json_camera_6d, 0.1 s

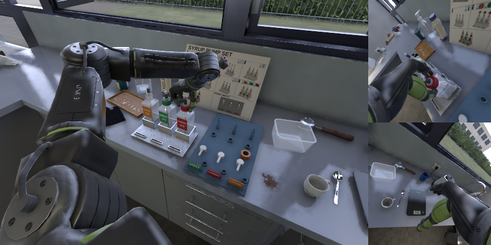R 492 19 293, 0 76 65, 74 -44 51, 96, tips 15 -12 123, 21 106 124, 4 106 125, -13 107 122, -28 104 102. L 4 -64 694, 0 75 66, 67 49 -56, 39, tips 15 -20 124, 24 -74 125, 6 -73 126, -10 -41 65, -21 -39 59. Base. Head 48 41. Camera 578, 0 -76 -66
{"right": {"position": [0.492, 0.019, 0.293], "rotation": [-0.668, -0.486, 0.564, 0.744, -0.436, 0.506], "gripper": 0.096, "thumb": [0.015, -0.012, 0.123], "index": [0.021, 0.106, 0.124], "middle": [0.004, 0.106, 0.125], "ring": [-0.013, 0.107, 0.122], "little": [-0.028, 0.104, 0.102]}, "left": {"position": [0.004, -0.064, 0.694], "rotation": [0.744, -0.442, 0.501, 0.668, 0.489, -0.561], "gripper": 0.039, "thumb": [0.015, -0.020, 0.124], "index": [0.024, -0.074, 0.125], "middle": [0.006, -0.073, 0.126], "ring": [-0.010, -0.041, 0.065], "little": [-0.021, -0.039, 0.059]}, "base": [0.000, 0.000, 0.000], "head": [0.840, 0.712]}

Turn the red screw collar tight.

{"right": {"position": [0.491, 0.019, 0.292], "rotation": [-0.668, -0.487, 0.563, 0.744, -0.437, 0.505], "gripper": 0.096, "thumb": [0.015, -0.012, 0.123], "index": [0.021, 0.106, 0.124], "middle": [0.004, 0.106, 0.125], "ring": [-0.013, 0.107, 0.122], "little": [-0.028, 0.104, 0.102]}, "left": {"position": [0.004, -0.063, 0.693], "rotation": [0.359, -0.612, 0.705, 0.933, 0.238, -0.269], "gripper": 0.039, "thumb": [0.015, -0.019, 0.124], "index": [0.023, -0.074, 0.125], "middle": [0.006, -0.074, 0.126], "ring": [-0.010, -0.041, 0.065], "little": [-0.021, -0.039, 0.059]}, "base": [0.000, 0.000, 0.000], "head": [0.839, 0.712]}
